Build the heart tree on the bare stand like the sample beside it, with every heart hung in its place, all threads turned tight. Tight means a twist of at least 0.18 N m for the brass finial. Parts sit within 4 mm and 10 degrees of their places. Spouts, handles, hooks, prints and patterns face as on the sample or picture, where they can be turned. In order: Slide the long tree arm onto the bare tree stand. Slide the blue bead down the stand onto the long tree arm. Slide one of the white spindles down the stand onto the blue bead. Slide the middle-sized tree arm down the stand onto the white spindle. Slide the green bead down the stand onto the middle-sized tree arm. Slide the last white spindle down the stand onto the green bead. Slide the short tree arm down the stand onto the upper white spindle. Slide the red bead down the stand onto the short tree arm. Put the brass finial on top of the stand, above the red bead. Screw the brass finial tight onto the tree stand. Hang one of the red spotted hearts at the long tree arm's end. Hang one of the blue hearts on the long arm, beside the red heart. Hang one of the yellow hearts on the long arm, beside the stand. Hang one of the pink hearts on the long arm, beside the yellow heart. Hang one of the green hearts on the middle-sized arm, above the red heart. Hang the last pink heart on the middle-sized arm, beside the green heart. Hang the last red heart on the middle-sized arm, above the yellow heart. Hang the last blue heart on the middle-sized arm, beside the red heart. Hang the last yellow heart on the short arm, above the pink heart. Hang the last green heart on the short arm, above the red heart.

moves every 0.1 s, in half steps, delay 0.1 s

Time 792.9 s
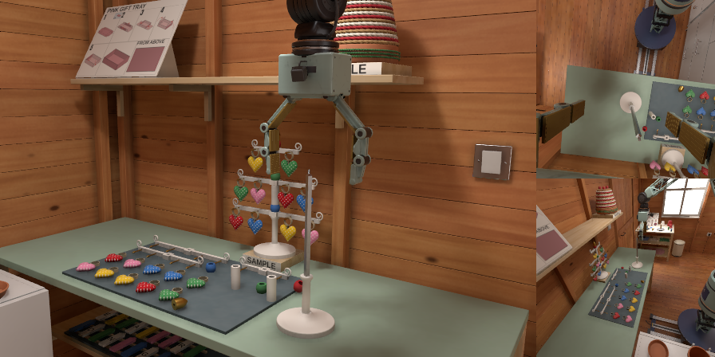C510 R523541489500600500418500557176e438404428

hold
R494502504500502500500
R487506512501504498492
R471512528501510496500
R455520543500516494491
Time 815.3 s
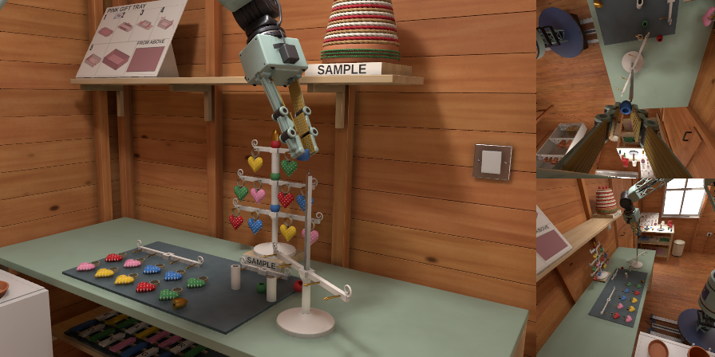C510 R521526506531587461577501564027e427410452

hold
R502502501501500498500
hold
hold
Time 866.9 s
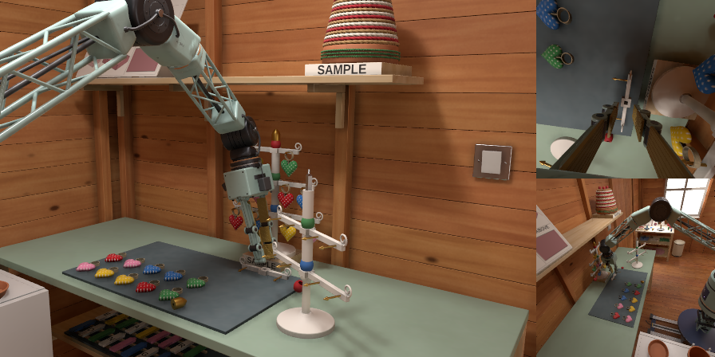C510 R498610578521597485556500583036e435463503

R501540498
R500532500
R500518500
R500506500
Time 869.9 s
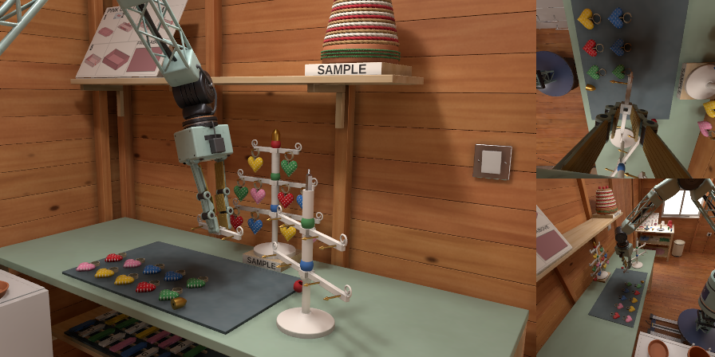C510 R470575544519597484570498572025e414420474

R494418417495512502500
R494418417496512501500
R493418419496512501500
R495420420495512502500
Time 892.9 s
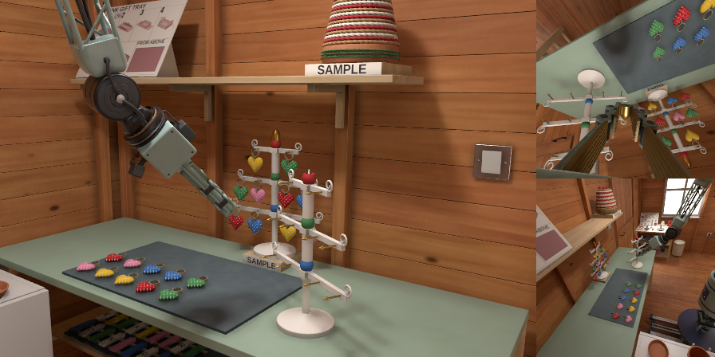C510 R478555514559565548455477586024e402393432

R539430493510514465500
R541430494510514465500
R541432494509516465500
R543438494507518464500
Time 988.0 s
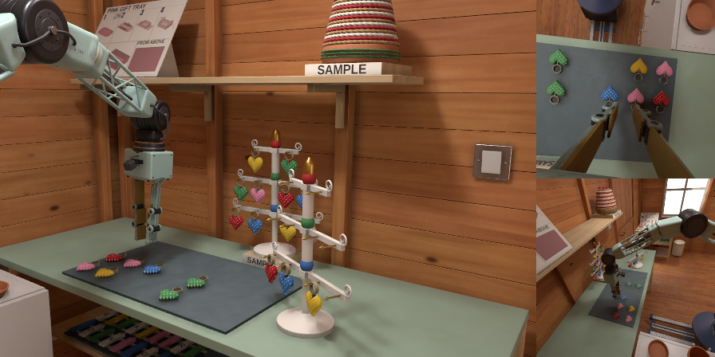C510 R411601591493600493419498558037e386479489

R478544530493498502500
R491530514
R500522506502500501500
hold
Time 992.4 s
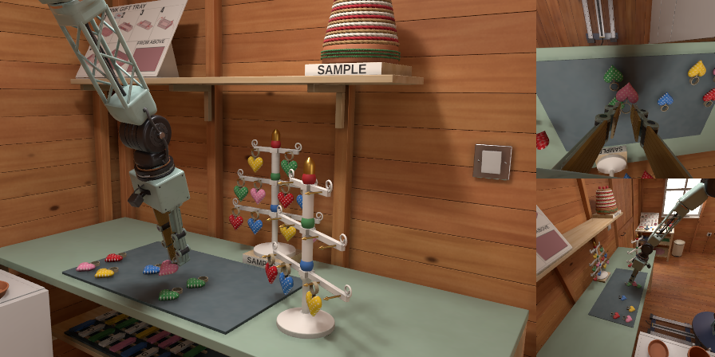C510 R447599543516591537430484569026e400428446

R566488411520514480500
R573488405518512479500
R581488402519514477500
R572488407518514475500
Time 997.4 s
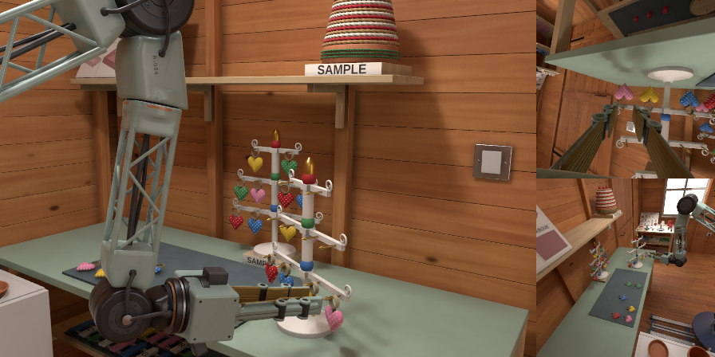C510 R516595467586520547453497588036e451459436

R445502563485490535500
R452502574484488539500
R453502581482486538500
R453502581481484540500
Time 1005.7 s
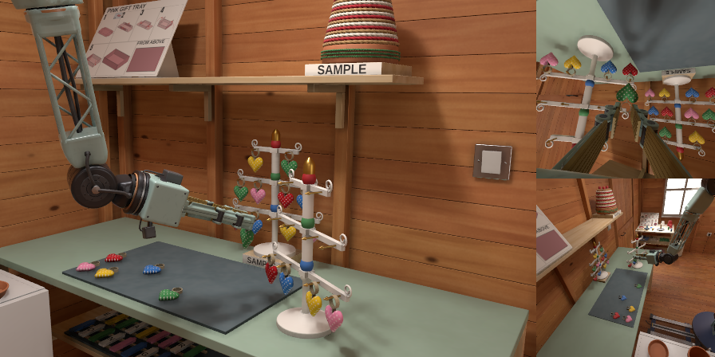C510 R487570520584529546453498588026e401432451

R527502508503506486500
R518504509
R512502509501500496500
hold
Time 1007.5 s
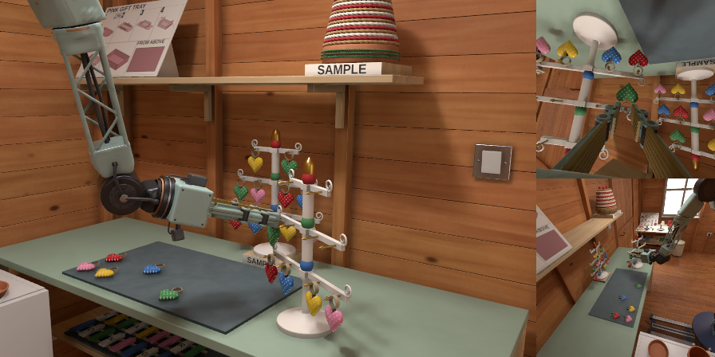C510 R501571526586527543455499589026e408438453

R502504501
hold
hold
hold
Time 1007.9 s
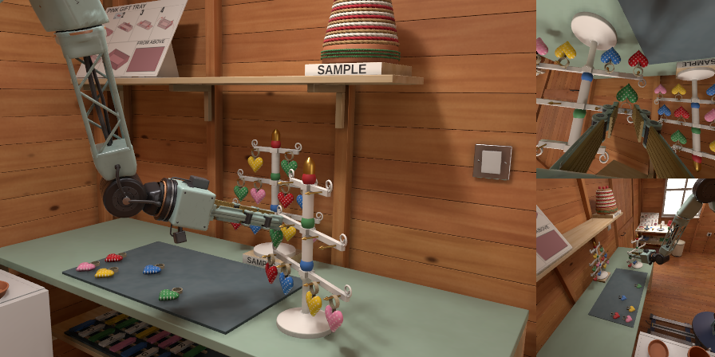C510 R501572526586527543455498589037e408438453

hold
hold
hold
R492498497
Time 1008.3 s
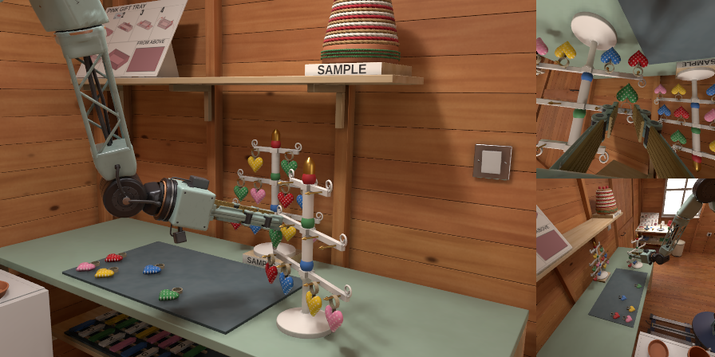C510 R501572526586527543455498589036e408438453

R484498492
R469496485503502497500
R455496477505504498500
R437498479501500503500
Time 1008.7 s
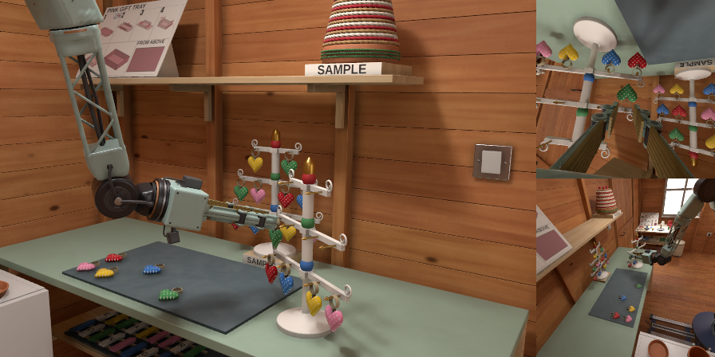C510 R495571524586526543456497590037e405437454

R425498483497496509500
R420504498494490521500
R419510517495486530500
R422516533495484537500
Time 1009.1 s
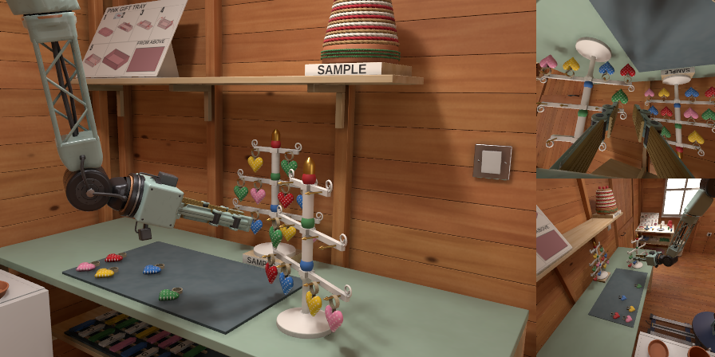C510 R480572523580536548451493587037e396429450

R422520546494484538500
R422520550494484540500
R422520550493482542500
R422522550491482542500
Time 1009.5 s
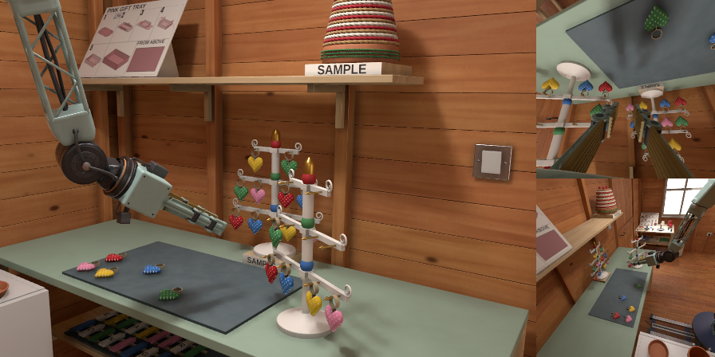C510 R464576533563556553446483582037e390421443

R422520550490482539500
R420520550488482538500
R423520548487480536500
R424520551485480535500
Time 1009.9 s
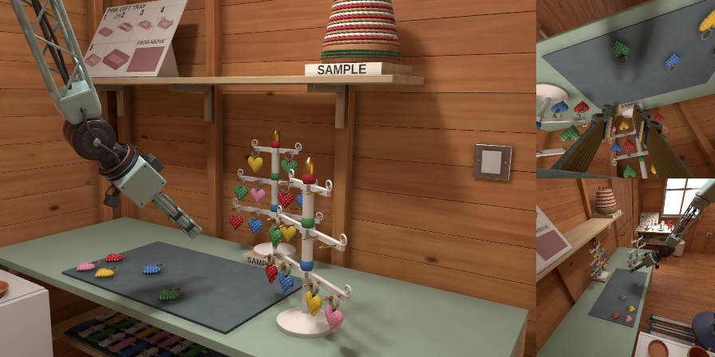C510 R448580543542573554442476578037e388418441

R424520551486482533500
R432516546485484529500
R443512541487486523500
R444508543486486520500
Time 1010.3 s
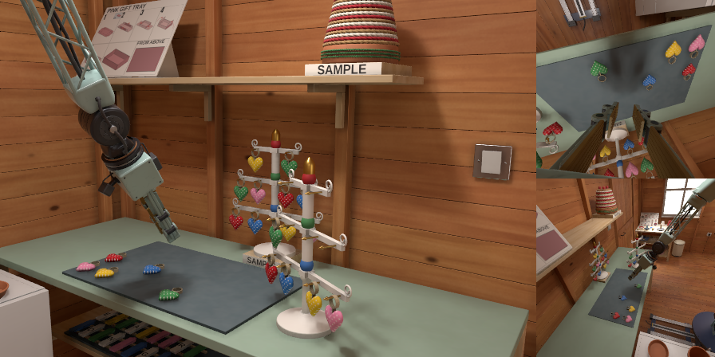C510 R435586550522584549439472574037e388420443

R433506550482486521500
R426512552479484522500
R423518553479482522500
R421522552477482522500
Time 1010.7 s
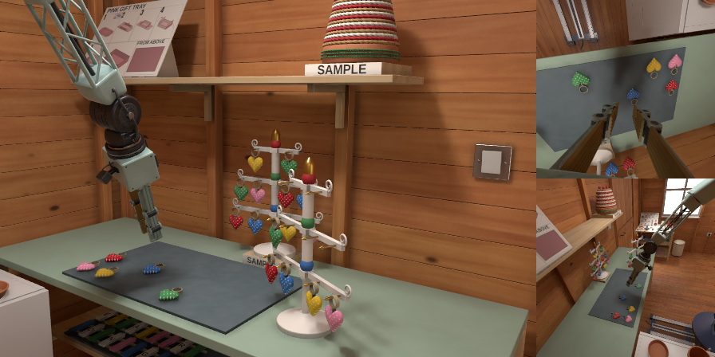C510 R420588560505593537435475572036e386426451

R420522550475482521500
R422522550476482519500
R425524549476482514500
R422524550476482513500
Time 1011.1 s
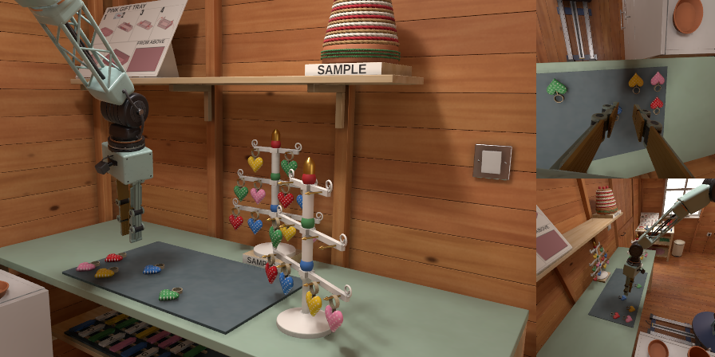C510 R405592570491598519430480568037e384439464

R422524550475484510500
R423524548476484508500
R423528548475484506500
R428534546475484504500
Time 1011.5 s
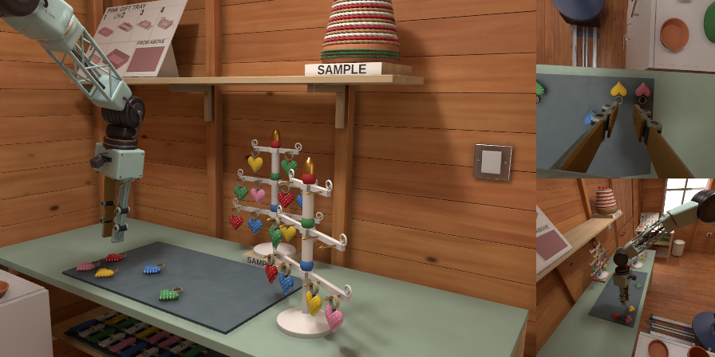C510 R389596580486599498423490563037e378458480

R436540541477488500500
R448544532481490499500
R464542523487494500500
R480538514
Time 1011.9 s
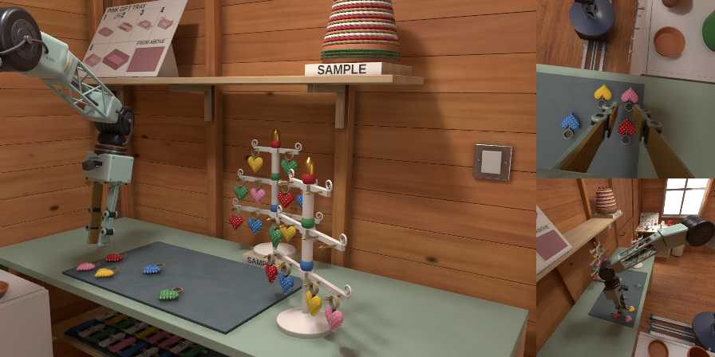C510 R379604587488598482418500558037e371480493

R489526507499498502500
R495516502
R499508502
hold
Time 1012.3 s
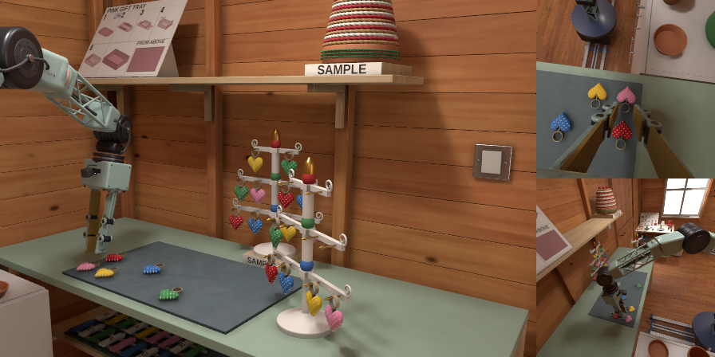C510 R377608588487597481418500557037e370484494

hold
hold
hold
R502510501
R501520503
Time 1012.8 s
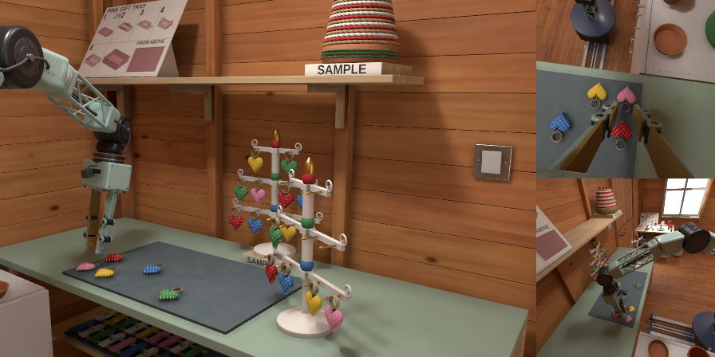C510 R377608588487597482418500557036e370484494

R501534503
R501540503
R501534503
R499522502
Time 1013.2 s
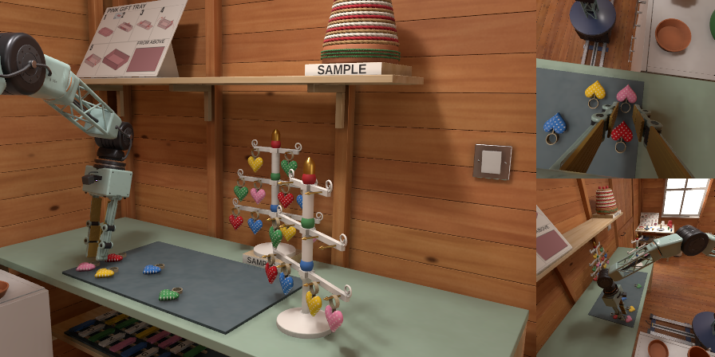C510 R378615588487597481418500557037e371489496

R500506500
hold
hold
R500500500500498500475
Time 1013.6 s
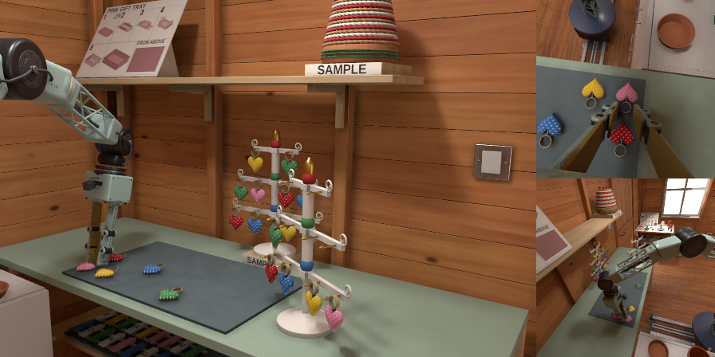C510 R378617588487597482418500557036e371489496

hold
R500500500500500500500
hold
R500500500
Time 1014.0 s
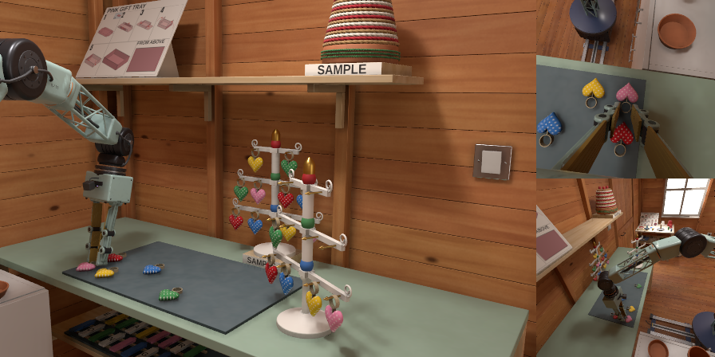C510 R378617588487597482418500557027e371489496

hold
hold
hold
R500492500
R500482500
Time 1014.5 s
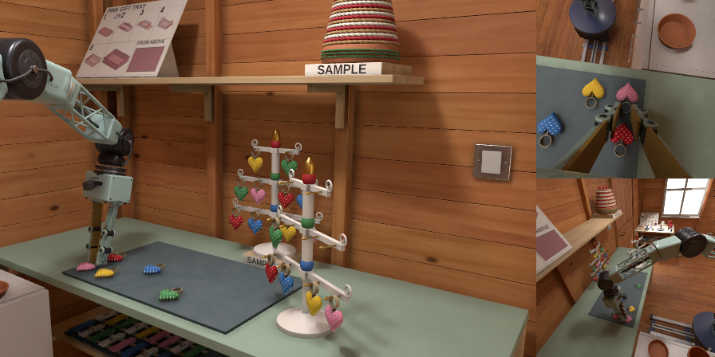C510 R378616588487597482418500557026e371489496

R503468497
R509458493502502501500
R524452481506504502500
R541454470512506502500
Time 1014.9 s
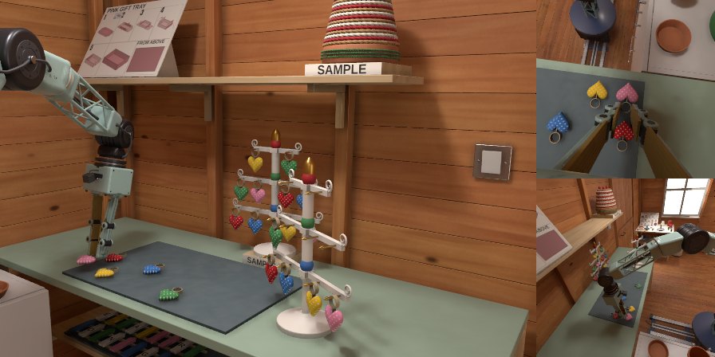C510 R380609587487598484418499558026e372481493

R557462459518510502500
R569468451522512499500
R576472445524514498500
R576472443525514494500
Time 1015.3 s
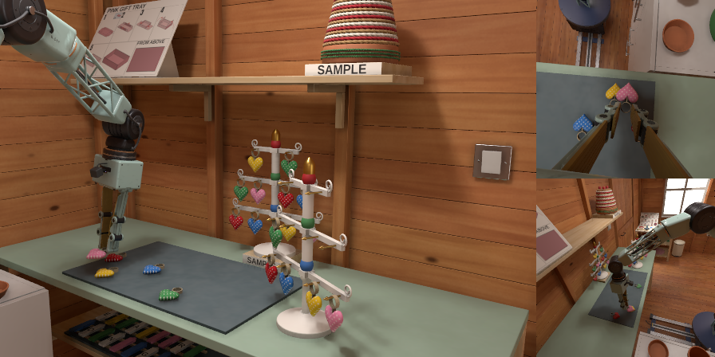C510 R393602577485599500423489563026e380457479

R576472443524516492500
R576472445525516490500
R578472443524514487500
R576474443523514485500
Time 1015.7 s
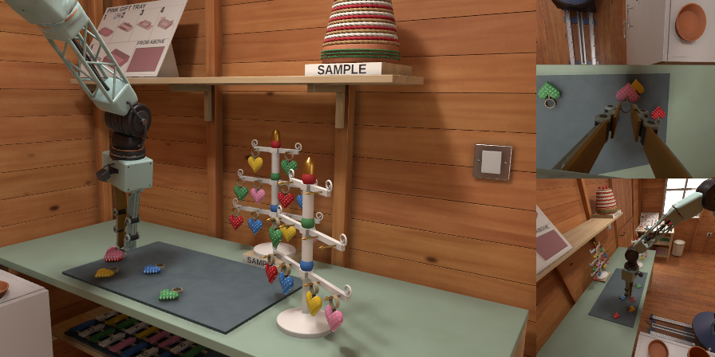C510 R409597565492597521430480568026e386438463

R576474445523516485500
R576474445521516482500
R576474445522516480500
R576476445521516478500
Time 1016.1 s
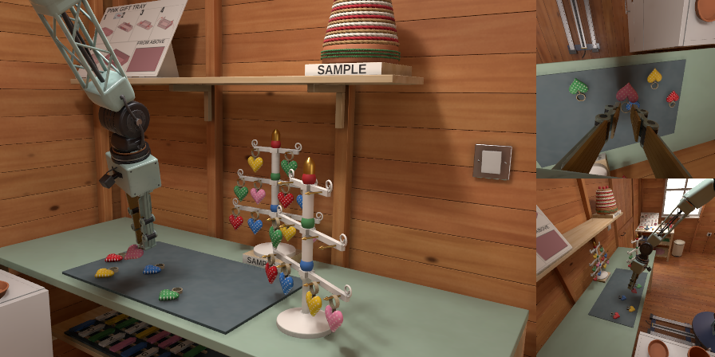C510 R425591554506592538435475572026e390425449

R576476445519516477500
R576476445518514475500
R577478441518514475500
R583482437518514473500
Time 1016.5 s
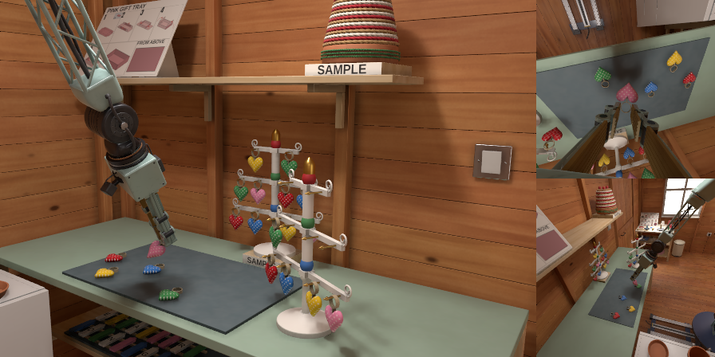C510 R440585543525583549438475574026e390418440

R585482437517516472500
R581478442514516469500
R581478442512518466500
R580478444512518466500
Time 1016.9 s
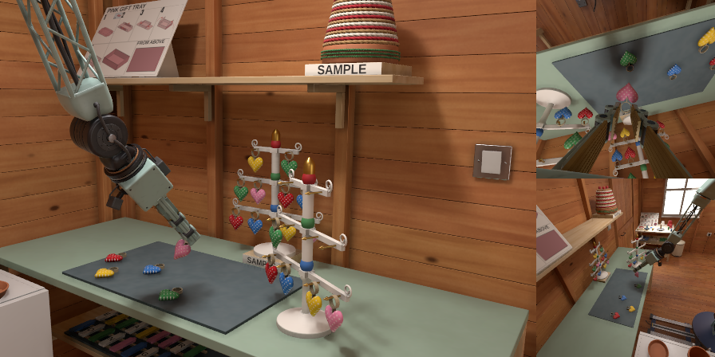C510 R457580530545570555441477577026e394416436

R577478445510516465500
R577478445509516465500
R579478446507518462500
R579476448508518460500
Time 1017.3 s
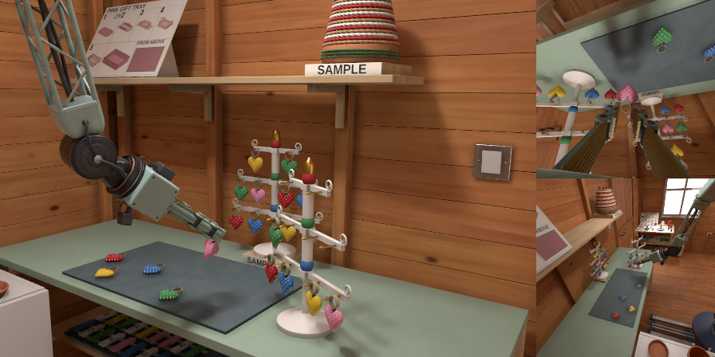C510 R473575518565554554444485582026e398419437

R578478450506518460500
R580480457506518460500
R576486466505518463500
R571492479505516468500
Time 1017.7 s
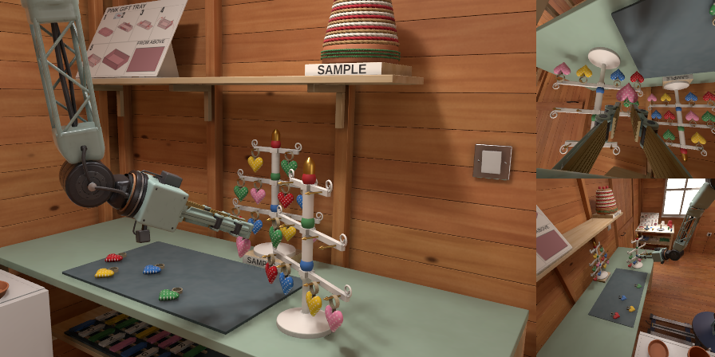C510 R489571507581534548450495587026e406427443

R558498493504512476500
R544502503504506484500
R526504510501502492500
R514504509
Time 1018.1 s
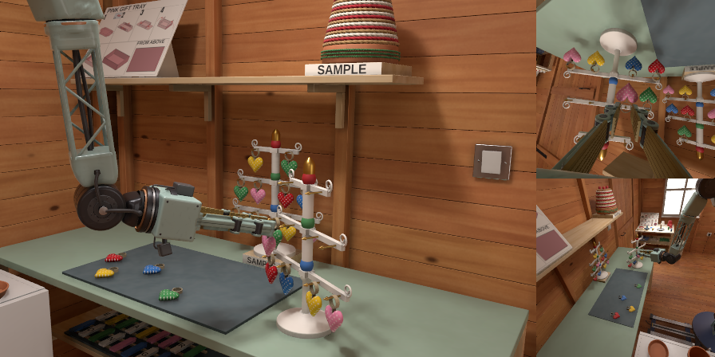C510 R499570506587523544454500589026e412435448

R504502506
R501500503
hold
hold
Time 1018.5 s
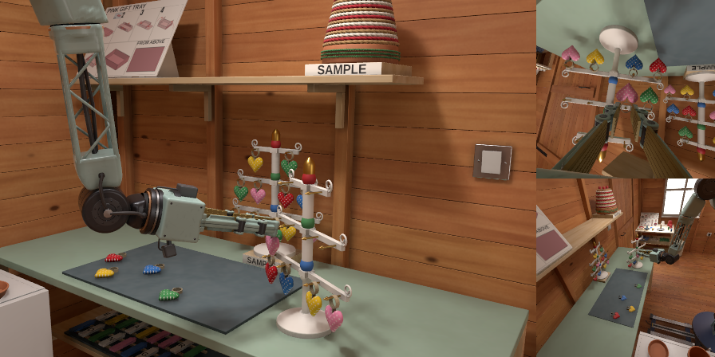C510 R499570507587523544454500589026e412436448

hold
R503498503499500502500
R508498507498500506500
R519498511497500509500
R527496514497500509500
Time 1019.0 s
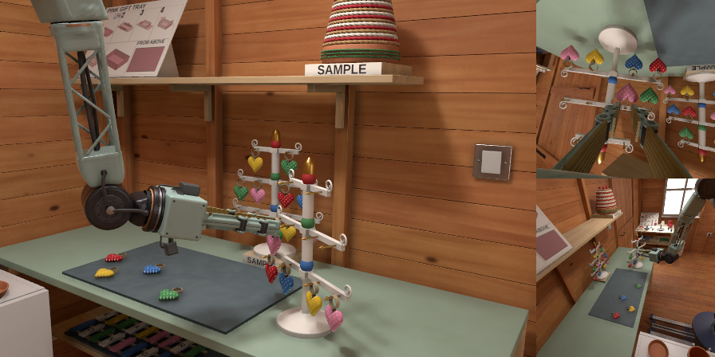C510 R501570508586525544455499589026e412434447

R531498515497500508500
R528500517
R523504513
R516506508
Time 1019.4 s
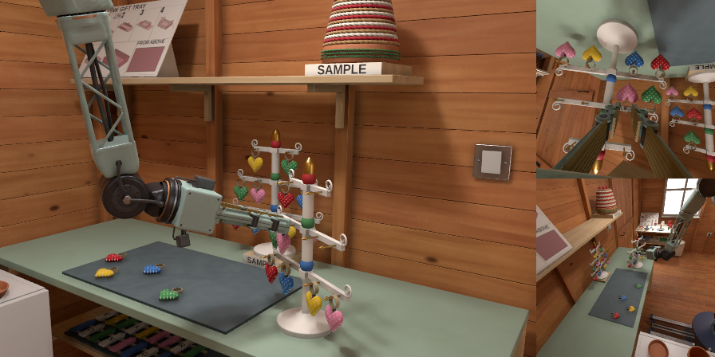C510 R507570512585529543455499589026e414433445

R509508503
R506508502500500500510
hold
hold
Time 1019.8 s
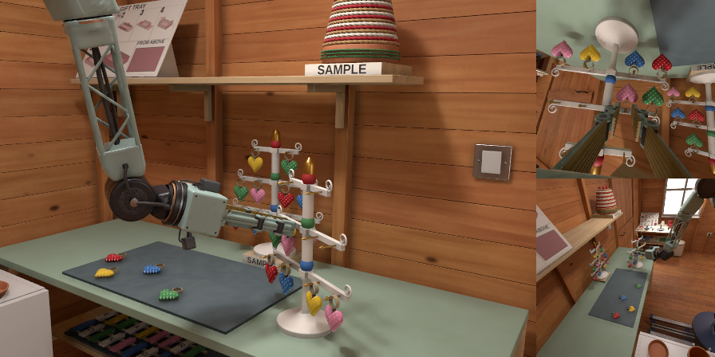C510 R509571512585529543455499589037e415435445

hold
hold
hold
hold
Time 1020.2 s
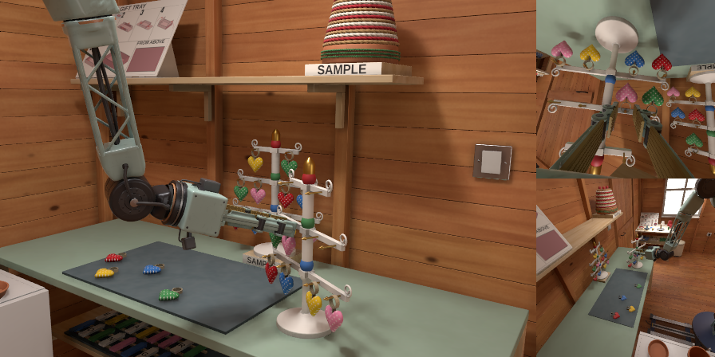C510 R508571512585529543455499589037e415435445

hold
hold
R492500497
R486498493
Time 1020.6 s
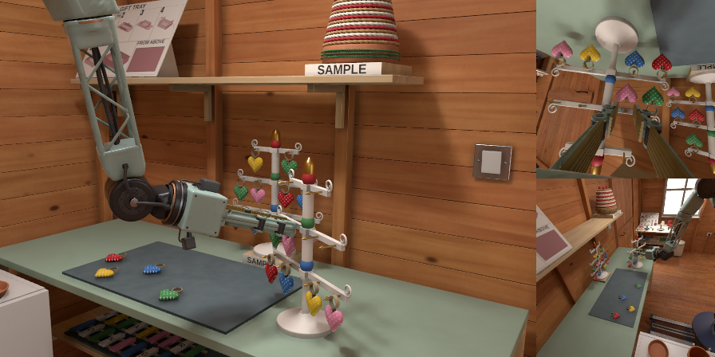C510 R508571512585529543455499589036e415435445

R471496485
R457494478502500501500
R439496482503498503500
R427500490502496507500
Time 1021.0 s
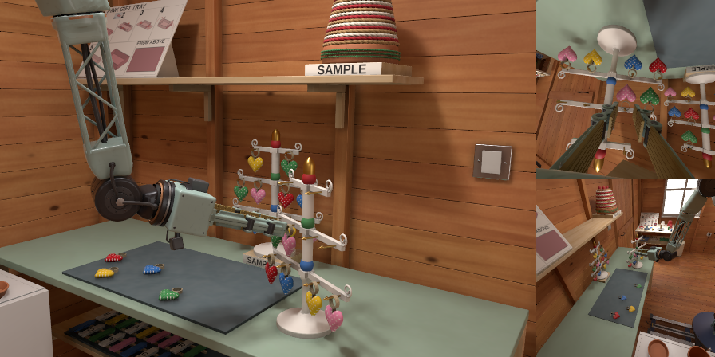C510 R499570508585529545454498589037e411432445

R421506514498494516500
R417510534497488526500
R417516557496484535500
R421522571494482538500
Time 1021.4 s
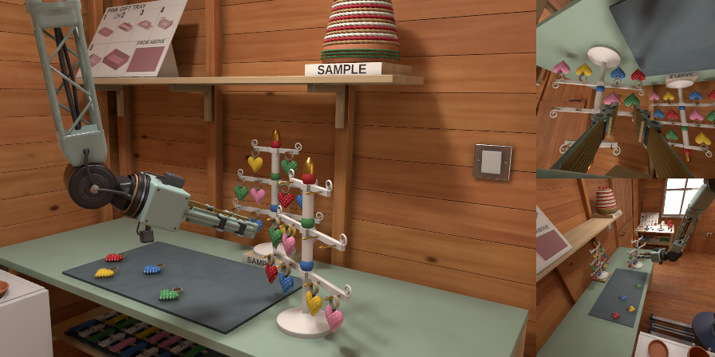C510 R483572514576541550449491586037e401424442

R421524582494482540500
R419524581492480540500
R419522581490480539500
R419522581490478539500
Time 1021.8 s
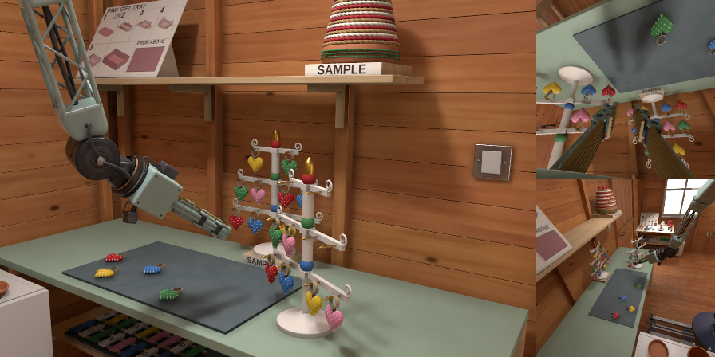C510 R467578530558561554443482580036e395419439

R419522581489478536500
R423522578486478533500
R419522581484478532500
R419522581483480530500
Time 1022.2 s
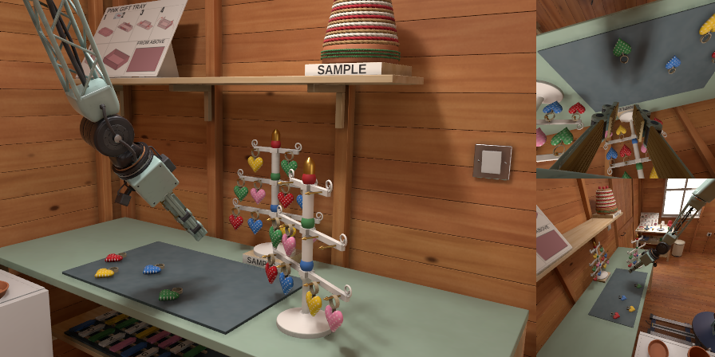C510 R450583546535577553438476575037e392420441

R421520582482480527500
R418518585480480525500
R417516589477482523500
R411514593477482522500
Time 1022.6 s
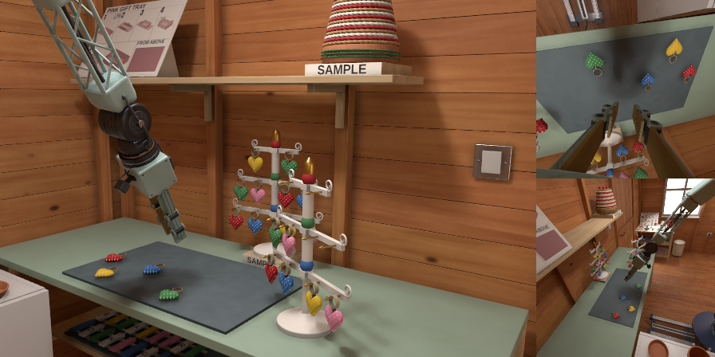C510 R435587562515589544434476571037e390427450

R419524581477482517500
R423524578479482516500
R420526579478482513500
R423524578479482511500
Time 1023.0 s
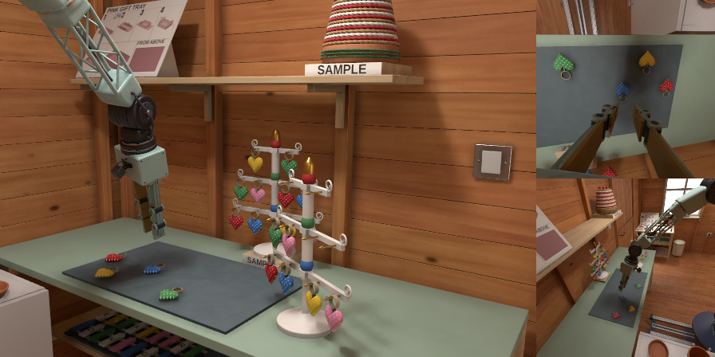C510 R418592579501596528428482567037e386441465

R420526579478484509500
R423526578479486505500
R428530576480488501500
R432532571481488499500
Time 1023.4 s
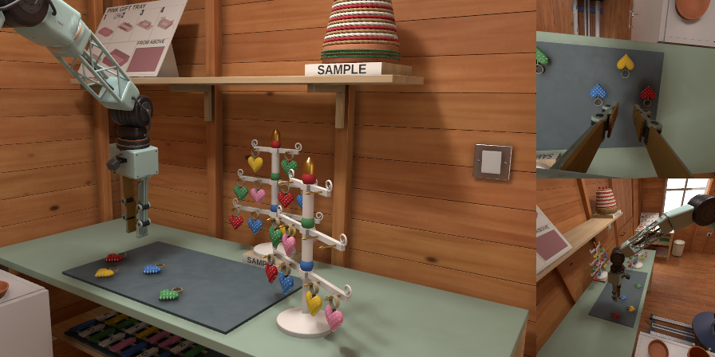C510 R402596594496599510422491561037e380462482

R439540561484490498500
R449546554486494497500
R464546540492496497500
R478542526496498499500
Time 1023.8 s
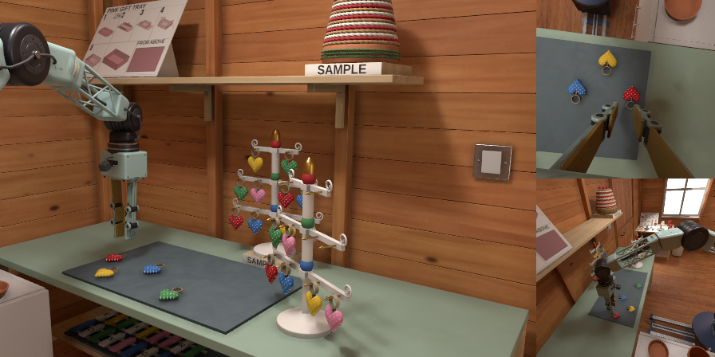C510 R391604605498600497418500558037e373487495

R492530510
R498518506
R502508501
R502502501
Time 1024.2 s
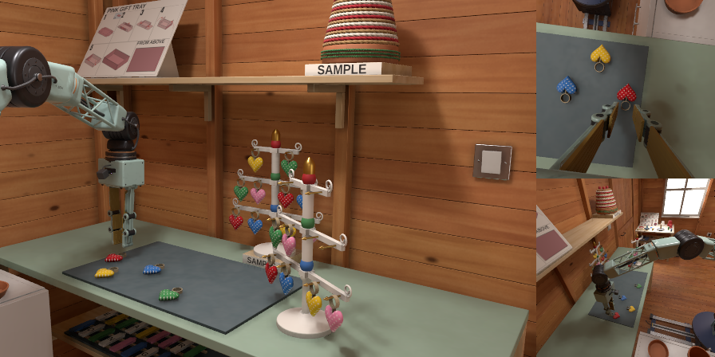C510 R390608607498600497418500557037e372492497

hold
hold
hold
R500510500
R499522502
